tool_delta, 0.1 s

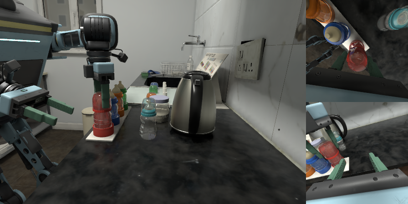R -237 171 457, 93 35 -8, -9 0 -100, 72. L -154 161 556, 1 100 -1, 53 -1 -85, 60. Base. Camera 276, 1 27 96, 100 -3 0

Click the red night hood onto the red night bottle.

R501500500 L500500501500500500511 B500500500
